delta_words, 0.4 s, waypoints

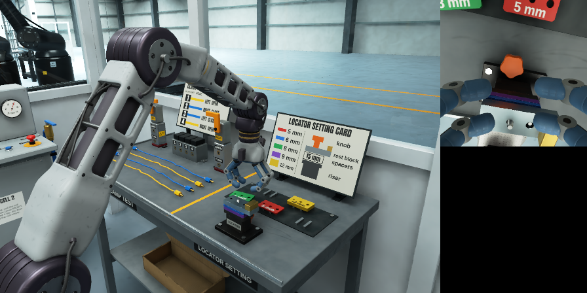R 70 465 911, -2 100 -3, 84 1 -54, 36, tips 18 -26 131, 18 26 131, -18 26 131, -18 -26 131. Base. Camera 588, -1 34 94, 100 3 0

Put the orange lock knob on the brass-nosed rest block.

R right 4 down 71 away 7 tipnear 1 cw 13 open 1t500500500i500500500m500500500r500499500 B500500500
